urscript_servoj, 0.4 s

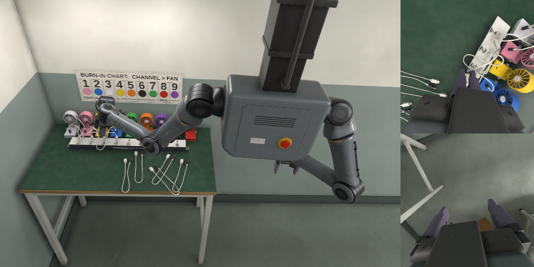R joints -25 26 -33 127 70 -97 -29, 219 -235 61, 0 0 -100, 0 -100 0, 94. L joints 10 29 60 75 -45 -91 96, 315 760 147, 3 26 -97, 91 40 13, 11. Torso joints 532. Base. Camera -835 251 1133, 78 -1 -63, 4 -100 7
servoj([-0.4302, 0.4538, -0.5722, 2.2178, 1.2242, -1.6867, -0.5145]) # right
rq_move(0) # right
servoj([0.1814, 0.5001, 1.0432, 1.3043, -0.7843, -1.5847, 1.6786]) # left
rq_move(226) # left
set_torso([0.532])
set_base([0.000, 0.000, 0.0000])

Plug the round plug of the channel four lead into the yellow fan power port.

servoj([-0.4314, 0.4489, -0.5697, 2.2145, 1.2258, -1.6839, -0.5204]) # right
servoj([0.1464, 0.5472, 0.9882, 1.2830, -0.8476, -1.4973, 1.5263]) # left
rq_move(255) # left
set_torso([0.533])
set_base([0.000, 0.000, -0.0001])
